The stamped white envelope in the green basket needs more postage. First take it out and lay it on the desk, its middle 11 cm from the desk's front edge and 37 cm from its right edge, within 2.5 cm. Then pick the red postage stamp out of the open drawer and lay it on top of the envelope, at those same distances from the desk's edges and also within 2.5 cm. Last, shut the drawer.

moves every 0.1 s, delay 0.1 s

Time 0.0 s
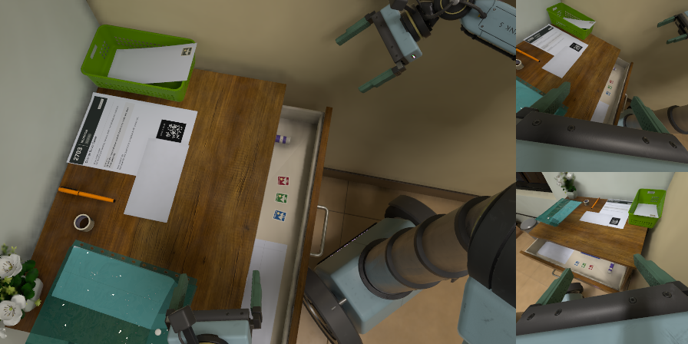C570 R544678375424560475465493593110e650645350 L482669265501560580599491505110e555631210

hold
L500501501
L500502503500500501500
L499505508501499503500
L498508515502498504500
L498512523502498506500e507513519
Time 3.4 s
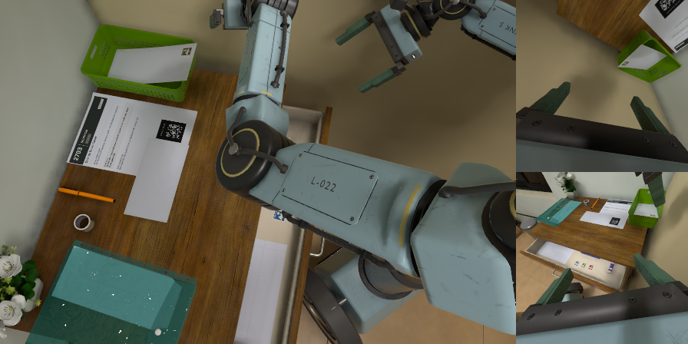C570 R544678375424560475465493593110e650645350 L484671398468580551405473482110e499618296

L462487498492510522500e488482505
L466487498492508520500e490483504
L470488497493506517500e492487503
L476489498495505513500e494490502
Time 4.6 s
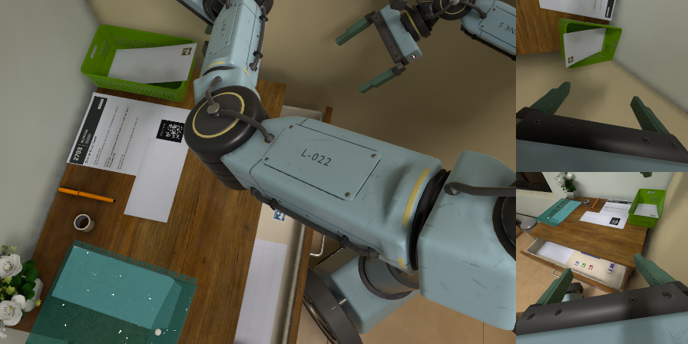C570 R544678375424560475465493593110e650645350 L459662396440566545430429510110e492606299

R500504500e500504500 L500504500e500503500
R500509500e500509500 L500509500e499508500
R500515500e500515500 L500514500e499514500
R500519500e500519500 L500519500e500519500
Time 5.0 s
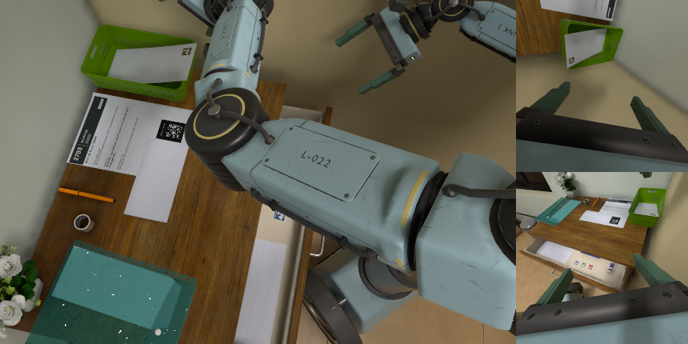C570 R544680375424560475465493593110e650647350 L459664396440566545430429510110e492608299

R500524500e500521500 L500524500e501523500
R500526500e500521499 L500526500e502524501
R500524500e500521500 L500524500e501522500
R500521500e500521500 L500521500e500521500
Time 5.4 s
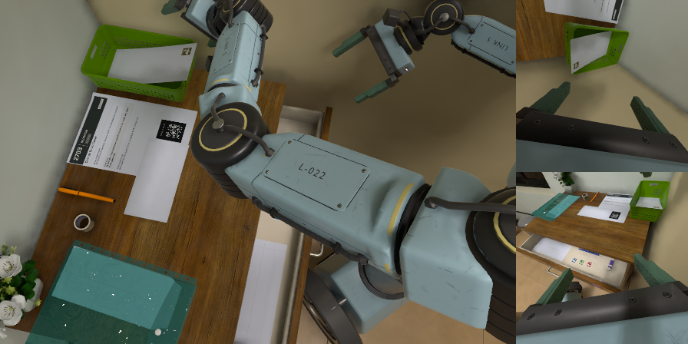C570 R544690375424560475464493593110e650656350 L459674396440566545430429510110e492617299

R500520500e500521500 L500520500e500521500
R500521500e500521500 L500521500e500521500
R500522500e500521500 L501522500e500522500
R500520500e500521500 L501521500e500521500
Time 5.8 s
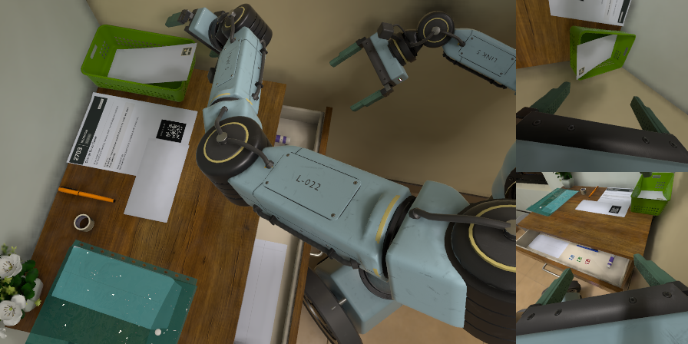C570 R544699375424560475465493593110e650665350 L459683396440566545430429510110e492626299

R500520500e500520500 L500520500e500520500
R500520500e500520500 L500520500e499520500
R500520500e500521500 L500520500e500520500
R500520500e500521500 L500520500e500520500
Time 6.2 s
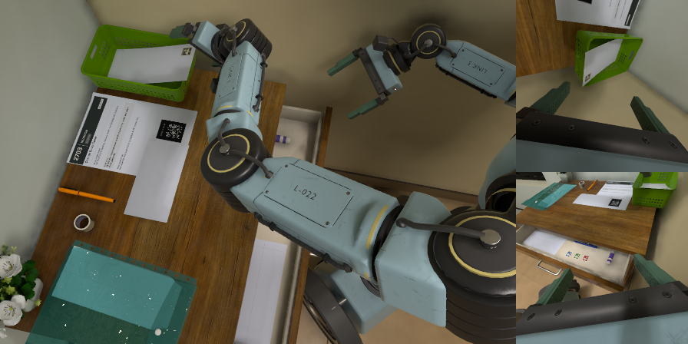C570 R544708375424560475465493593110e650673350 L459692396440566545430429510110e492635299

R500521500e500521500 L500521500e500521500
R500522500e500521500 L500521500e500521500
R500521500e500521500 L500521500e500521500
R500520500e500521500 L500520500e500521500
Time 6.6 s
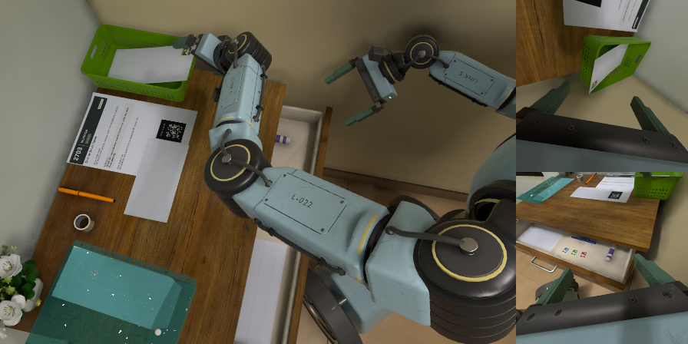C570 R544717375424560475465493593110e650683350 L459701396440566545430429510110e492644299

R500520500e500521500 L500520500e500521500
R500518500e500521500 L500518500e499520499
R500513500e501520501 L500514500e497517499
R500507500e501512501 L500507500e498510499
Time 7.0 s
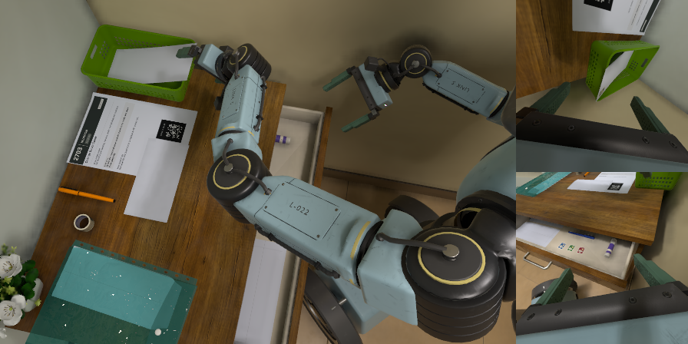C570 R544726375424560475465493593110e650692350 L459709396440566545430429510110e492653299

R500503500 L499502500
hold
hold
hold
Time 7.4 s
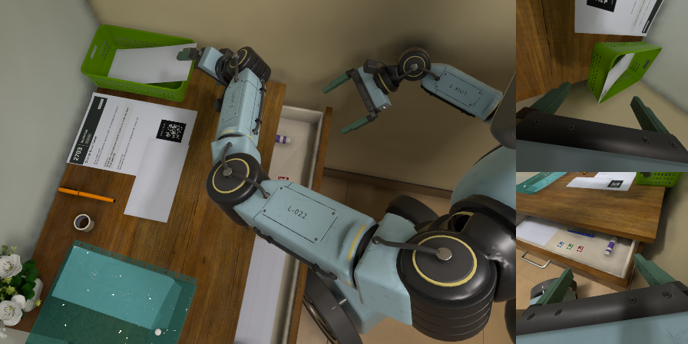C570 R544727375424560475465493593110e650695350 L459711396440566545430429510110e492655299

hold
L490510502500500500478
L480519505500500500460
L476524506499500500465
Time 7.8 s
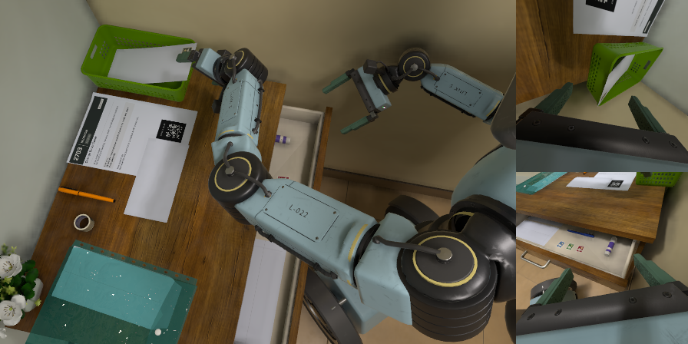C570 R544728375424560475465493593110e650695350 L456714396440566545430429510095e492656299

L477523506500500501477
L484521504500500501500
L491519501
L500514500
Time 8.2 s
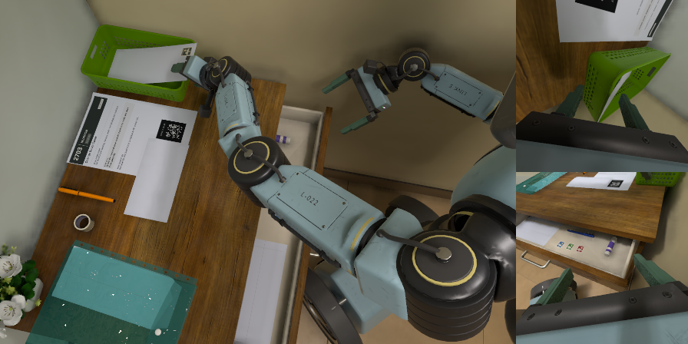C570 R544728375424560475465493593110e650695350 L448723398440566545430429510064e500657307

L506507499
L511500498
L512495497500500500496
L510489499500500501500
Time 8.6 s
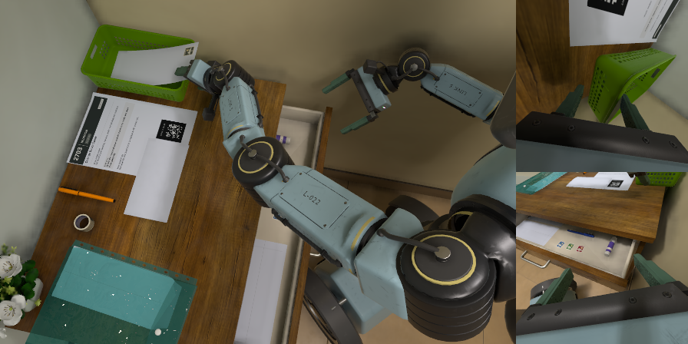C570 R544728375424560475465493593110e650695350 L451726398439566545430429510064e501659308

L505484500501500504483
L501483501502500510500
L499485501503500516481
L499486503503500518500
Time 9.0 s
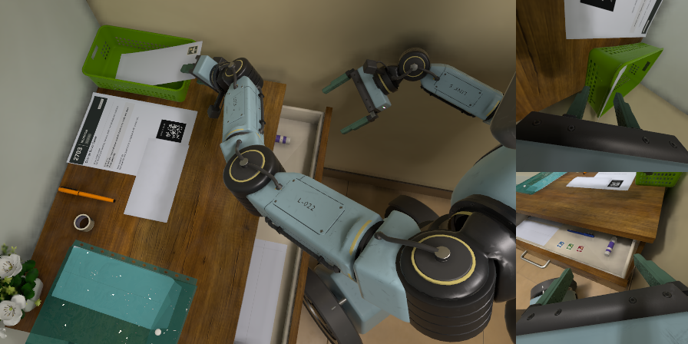C570 R544728375424560475465493593110e650695350 L452719398433558546438422509038e498659304

L499487503503500518500
L500491501502500511500
hold
L499500500500500501500
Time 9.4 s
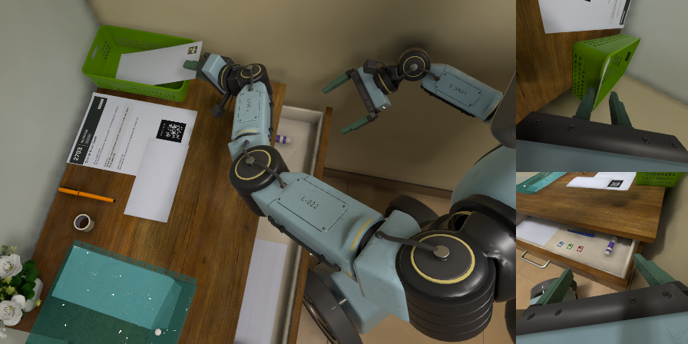C570 R544728375424560475465493593110e650695350 L452714398423543547455411507028e500661304

hold
hold
L500500500500500500472
hold
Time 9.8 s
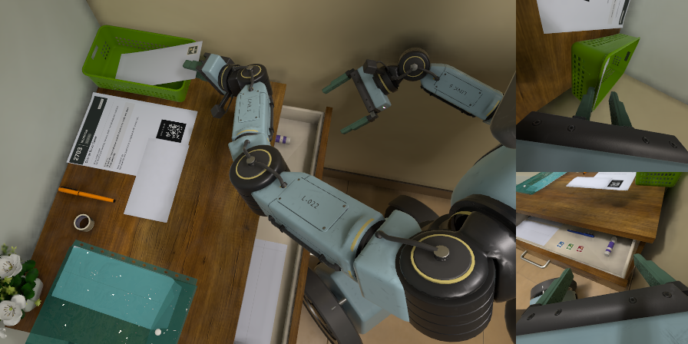C570 R544728375424560475465493593110e650695350 L452715398423542547456411507028e500661305

hold
hold
L500498500500500501500
L503489499501500506500
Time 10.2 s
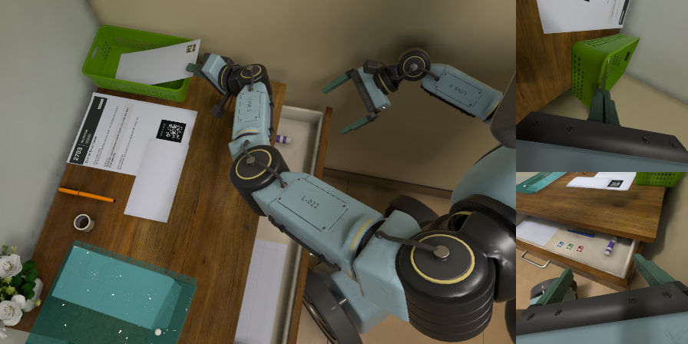C570 R544728375424560475465493593110e650695350 L452715398422542547456411507002e500661305

L506478498502500513500e494497496
L508472497503500517500e495497497
L508471498503500518500
L509471498503500518500
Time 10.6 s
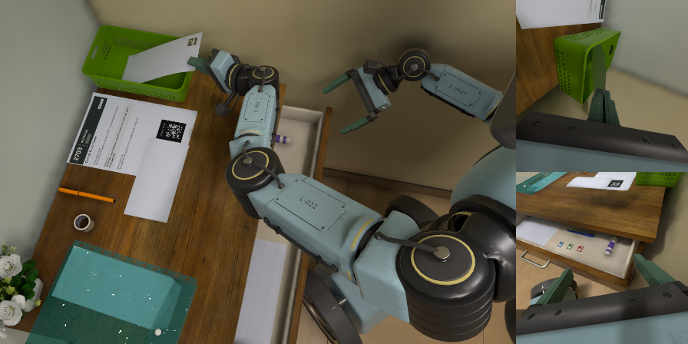C570 R544728375424560475465493593110e650695350 L454705397416525548474404504002e498660303

L509471498503500517500
L508472498503500517500
L507475498503500515500
L505484499502500509500
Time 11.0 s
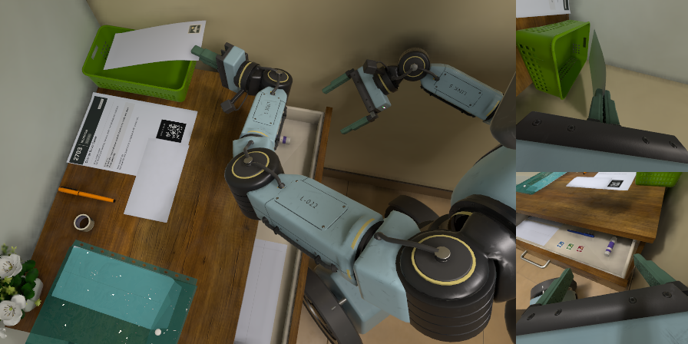C570 R544728375424560475465493593110e650695350 L458693397413502549498400501002e498660303

L501494499501500504500
hold
L500501500
hold
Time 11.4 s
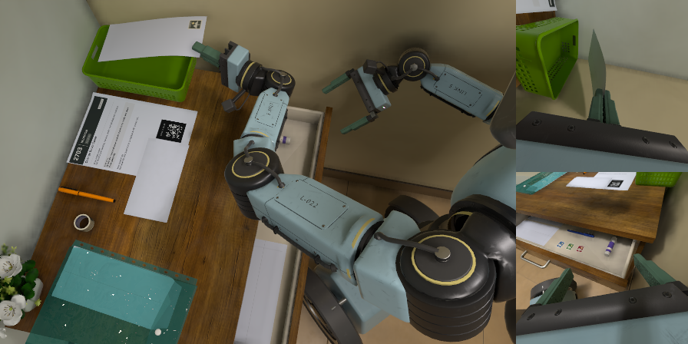C570 R544728375424560475465493593110e650695350 L459690396413496549504400500002e498660303

hold
hold
hold
hold
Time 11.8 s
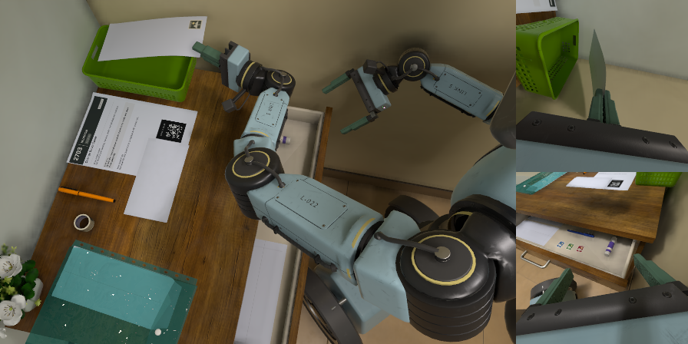C570 R544728375424560475465493593110e650695350 L459691396413496549504400500002e498660303

hold
R510498498 L497499487500506500500
R520497495 L495499474500513499500
R524497492 L495499463500517499500e460486448
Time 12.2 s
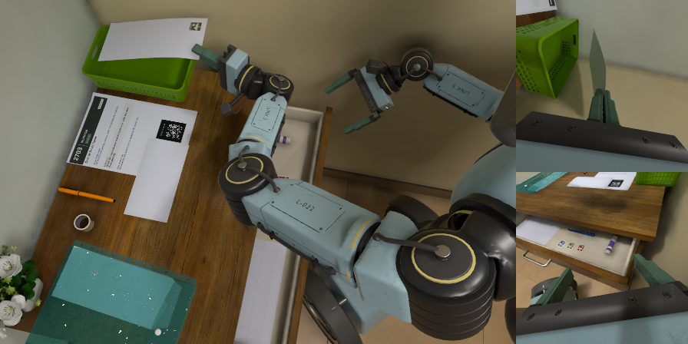C570 R547727375424560475465493593110e651695350 L458690393416497553504400500002e495659300

R524497492 L497498460500518500500
R525497494 L498498457500519500500
R525496494 L500499454500519499500
R524496493 L502501452500519499500
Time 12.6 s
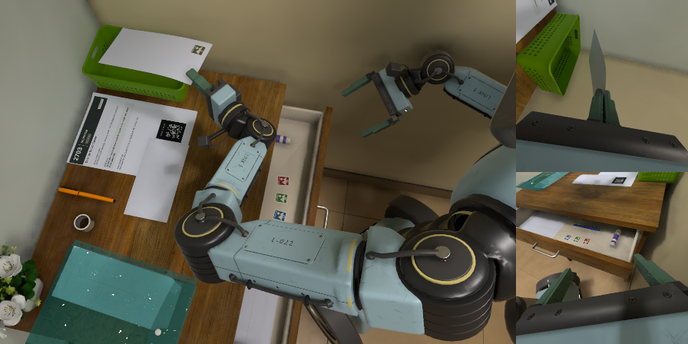C570 R558726372424560476465493593110e662695347 L458689376433497574503400499002e481653276

R524497493 L503502452500519500500
R525497493e522496490 L504506451499519500500e492478449
R525497493 L505509448499519499500e496477452
R524496493 L506510448499518499500
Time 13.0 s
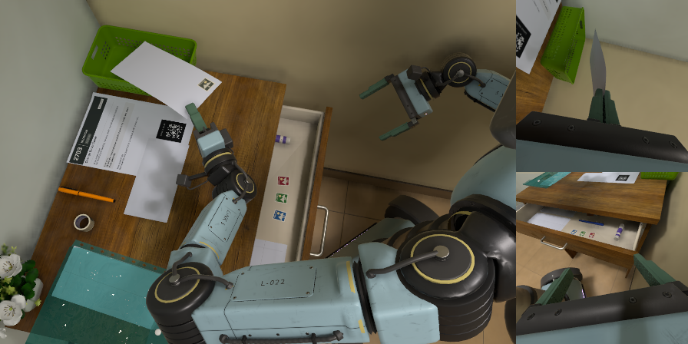C570 R568724369424560476465493593110e673693343 L459690355455498589502400498002e475644252

R524497494 L507513447498517499500
R523497494 L507513448498517500500
R520497495 L507512447498517500500
R512498497 L507512446498516499500
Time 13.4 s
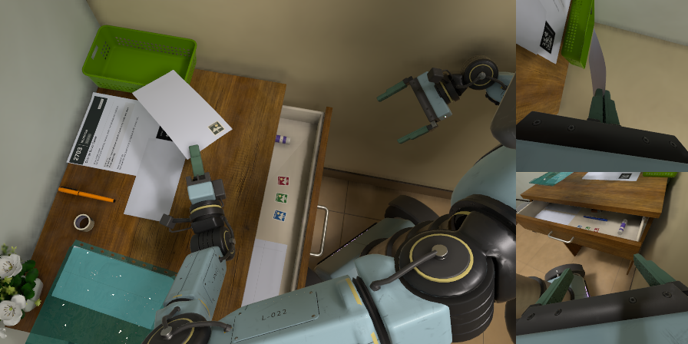C570 R578723367424560476465493593110e683690340 L463695333479500598501400500002e476637236

R504500499 L507511446498515499500
L507511447498515500500
L507511447498515500500
L507511447498514499500
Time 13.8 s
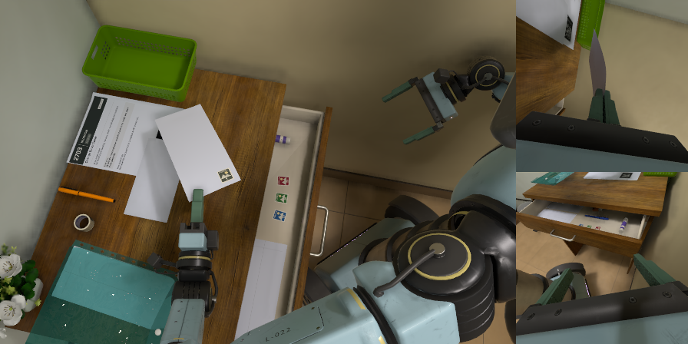C570 R580723366424560475465493593110e686688339 L466700310501503600501400503002e479631226

L507513449496513500500
L505521459492511501500
L503529470487508502500
R500500500 L502533483484505503500
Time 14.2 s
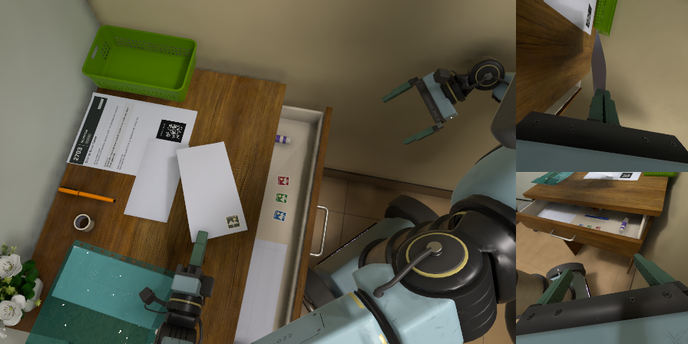C570 R580723366424560475465493593110e685688339 L469708291518513598503401512002e481630222

L501534492482502504500
L500534498482500505500
L500534499482500505500
L500532499482500504500
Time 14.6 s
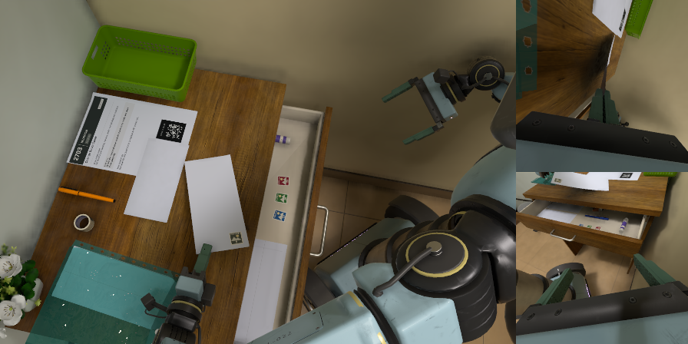C570 R580723366424560475465493593110e685688339 L469722287520538590509408537002e480631223

L499528499484500504500e496500508
L499517499490500503500e497500506
hold
hold
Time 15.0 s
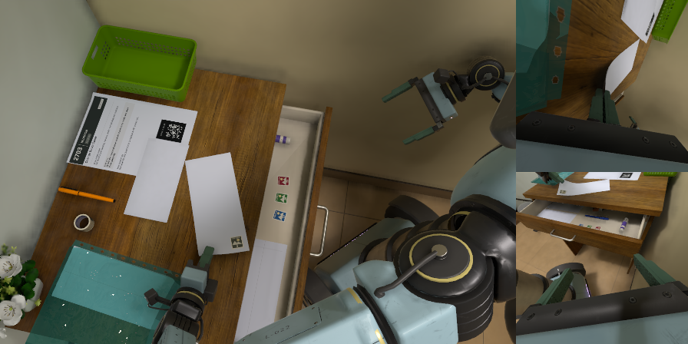C570 R580723366424560475465493593110e686689339 L469732287518555582512416554002e479632226

hold
L500500501500500500514
hold
hold
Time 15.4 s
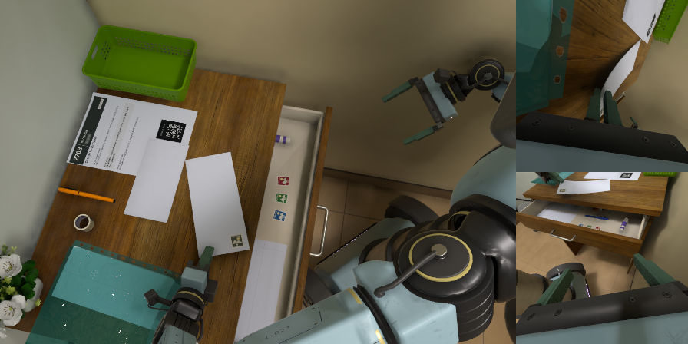C570 R580723366424560475465493593110e686688339 L469732287518555582512416554014e479632225

hold
L500500498
L498499490
L496499481
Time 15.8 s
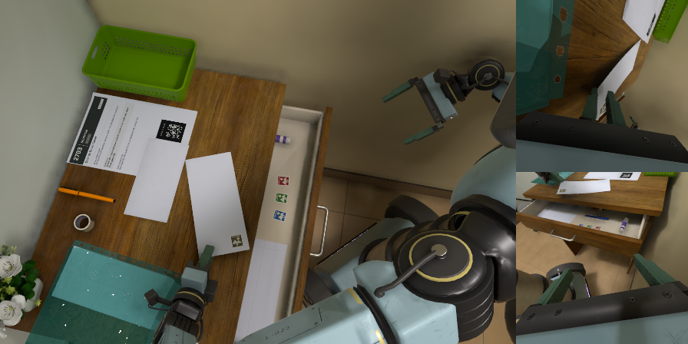C570 R580723366424560475465493593110e686688339 L469732287518555582512416554016e479632225

L495499478
L495498481500500501500
L495495494500499507500
L497491506500498514500
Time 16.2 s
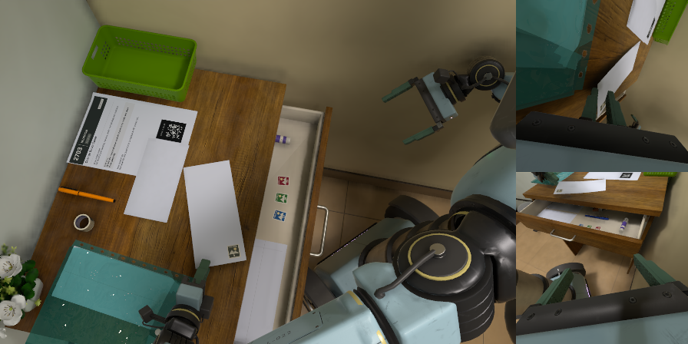C570 R580723366424560475465493593110e686688339 L467731278516556582514417554016e480631223

L497488513500497517500
L497488514500497518500
L497488514500497518500
L497487513500497518500
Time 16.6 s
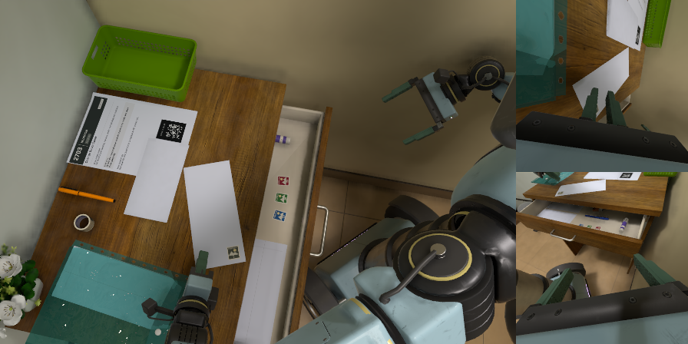C570 R580723366424560475465493593110e686688339 L466726284498558582532423555016e482625218

L497487513500497518500
L497487514500498518500
L497487514499498518500
L498487514499497518500
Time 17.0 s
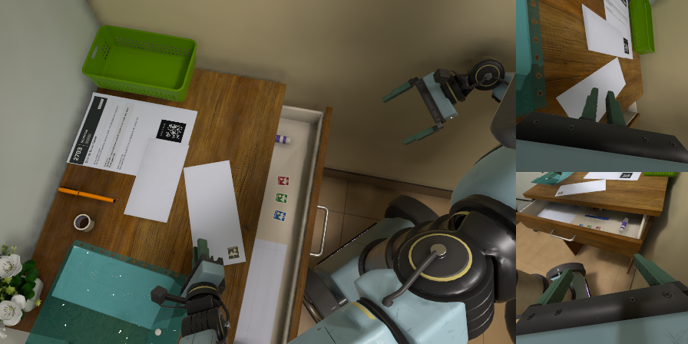C570 R580723366424560475465493593110e686688339 L464721289480556581548434558016e484623215

L501487517498496518500
L504489520497496517503
L512493525493495514500
L520498529490493510504
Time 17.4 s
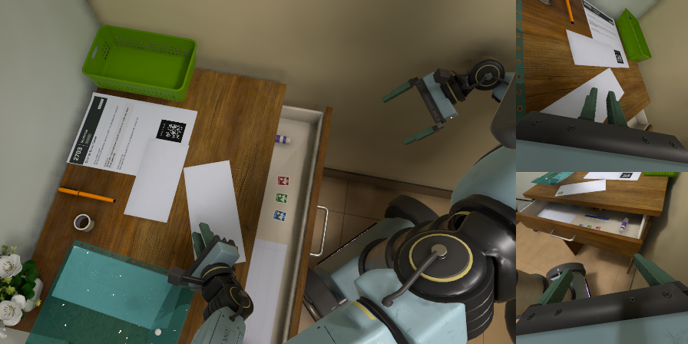C570 R580723366424560475465493593110e686688339 L465715297461552576559450564019e483623216

L527505529487492502500
L531511527486491495500
L533514526486491492500e486520542
L534515525486492491505e487519548
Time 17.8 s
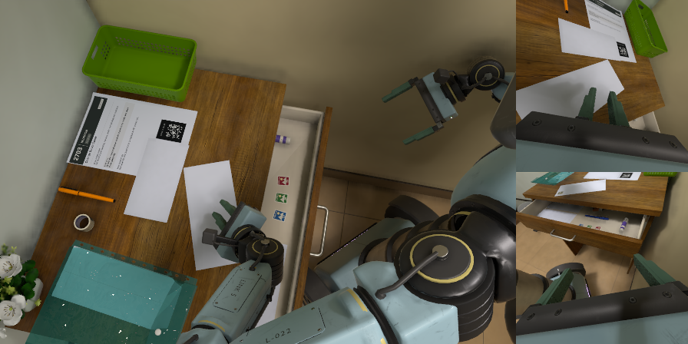C570 R580723366424560475465493593110e686688339 L477718310453565560550463578022e479630226

L533513525486492491500e491520552
L534514524486491490503e494519554
L534513525487491490500e498518556
L534513525487491491503e502516557
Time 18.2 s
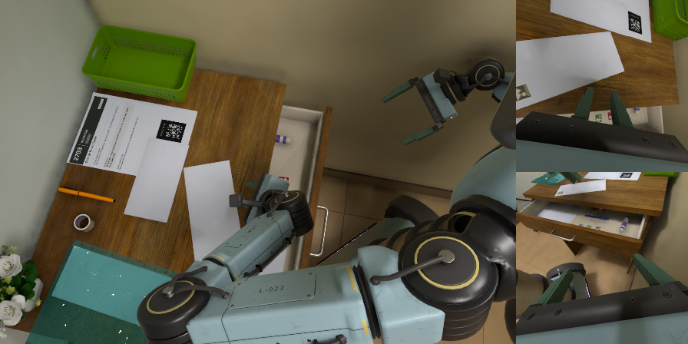C570 R580723366424560475465493593110e686689339 L492724321458581540536474590030e474639247

L534512525487491491500
L534512524486492490500
L535513525486492490500
L533516524487492491504
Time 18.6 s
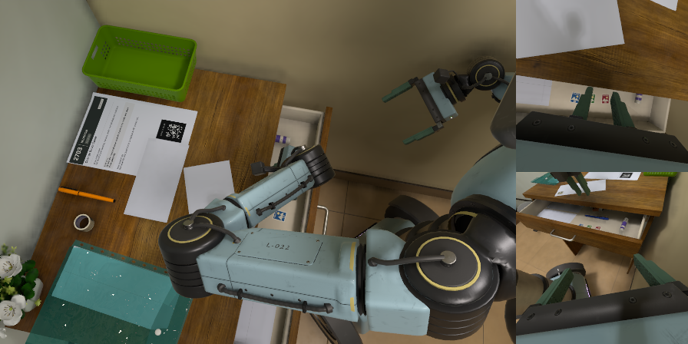C570 R580723366424560475465493593110e686688339 L506729332467593518521488597033e476645271

L526528519490493493500
L517540513493495495500
L507542507496497497500
L501535503
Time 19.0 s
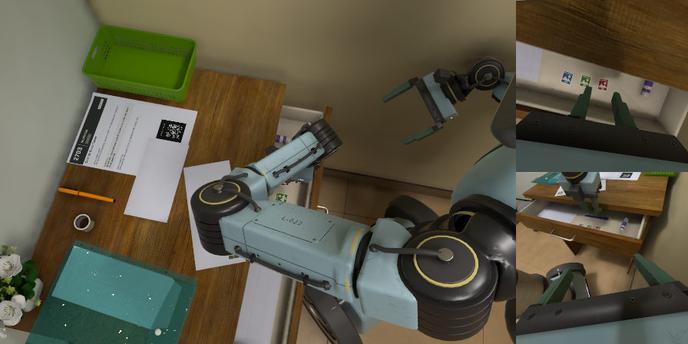C570 R580723366424560475465493593110e686688339 L516743339475597502512501599037e485654287

L499521500
hold
hold
hold
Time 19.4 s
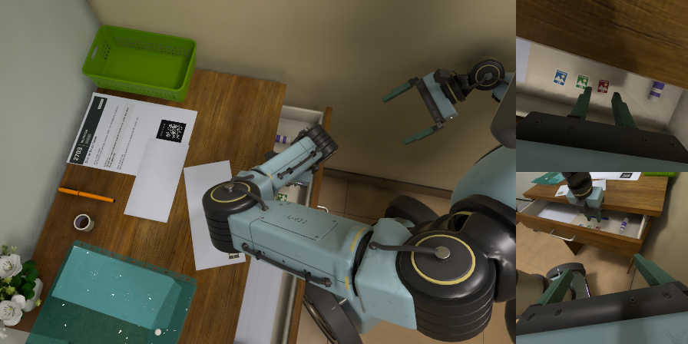C570 R580723366424560475465493593110e686688339 L516750339475597502511501599037e489659289

L500485500501502501500
L500469501501504503500
L498457501501506506500e487477502
L495454499501506507500
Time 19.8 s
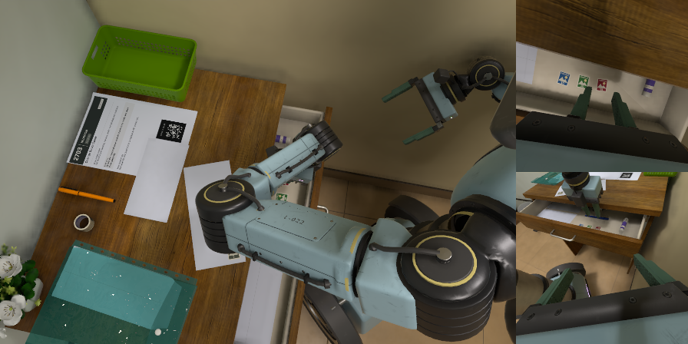C570 R580723366424560475465493593110e686688339 L516742340473596504515500599037e486656288

L480462495501506507500
L464476490501506506497
L453491487501505505500
L450500487501503505496
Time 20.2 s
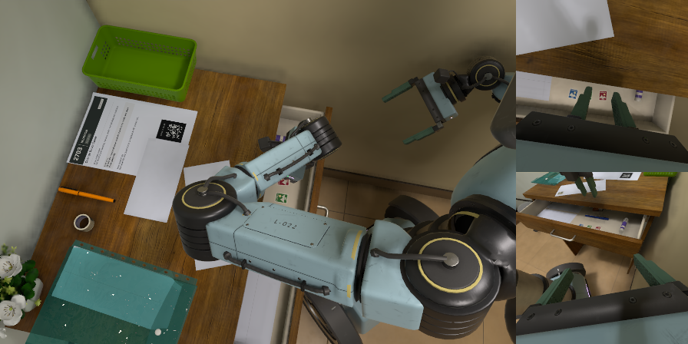C570 R580723366424560475465493593110e686689339 L505728337464593509524500597034e480646284

L450504486501503505500
L449504486501503504500
L449504485501503504500
L452504487501503504500e494489476
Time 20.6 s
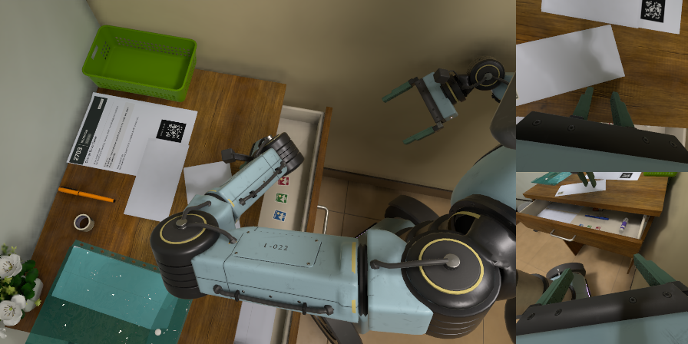C570 R580723366424560475465493593110e686689339 L483729330459590512529500596032e475641270

L464510490501503503500e497494486
L478515494501502502497
L491518497
L497516499500500500497
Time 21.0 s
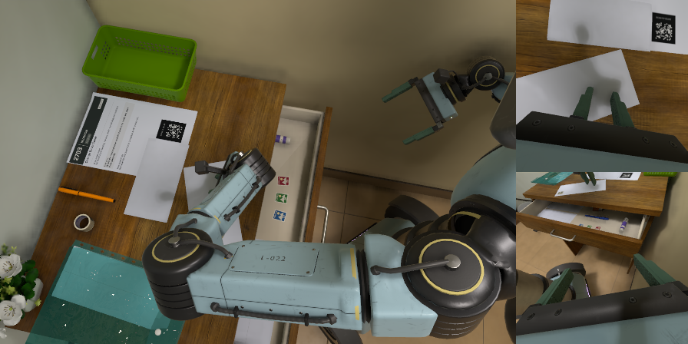C570 R580723366424560475465493593110e686688339 L470734326455588515532500595032e473639264

L500510500500500500500
hold
hold
hold
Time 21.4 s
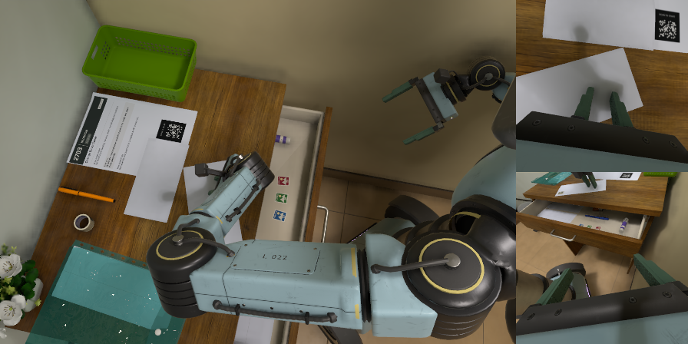C570 R581723366424560475465493593110e686688339 L470736327455588515532500595030e474641265

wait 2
L502504505
L504504511
L505504516
L505503515
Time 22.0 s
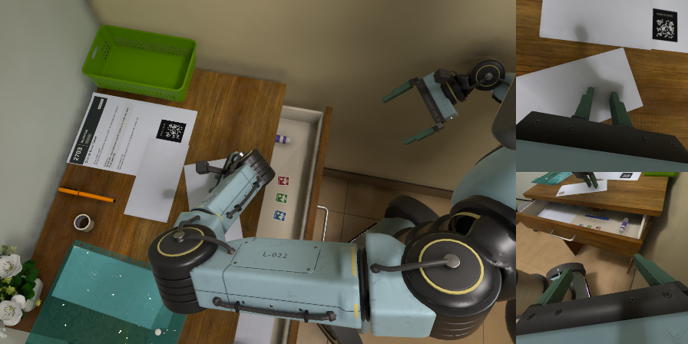C570 R580722366424560475465493593110e686688339 L470736329455588515532500595029e474641266

L504503510
hold
hold
hold
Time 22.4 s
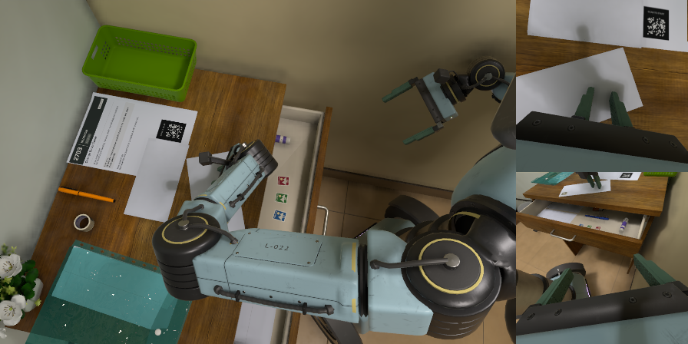C570 R580723366424560475465493593110e686688339 L471736333455588515532500595029e475642270

L501491500
L504479500500500499503
L516477503499498498500
L532484504498495496500
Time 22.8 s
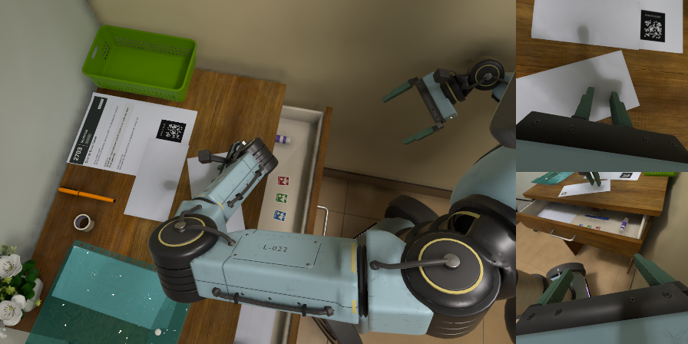C570 R580723366424560475465493593110e686689339 L472732333456588515532500595032e474640269

L544493506498494493500
L551500507498493492503
L554504506498492492500e510511527
L554505506498493492500
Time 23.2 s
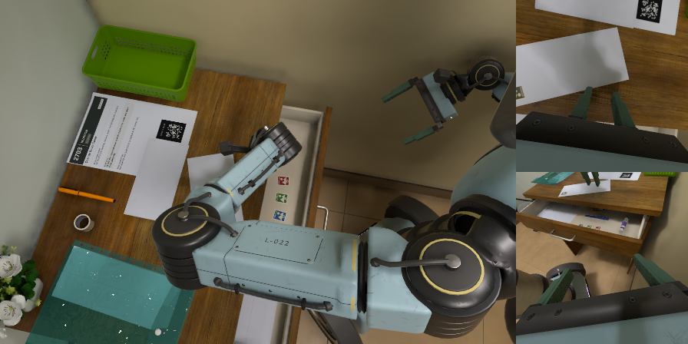C570 R580723366424560475465493593110e686688339 L489728336463592509524500597035e475641275

L553509506498493492500
L549515506498493493500
L533529504499495495500
L516542502500498497500
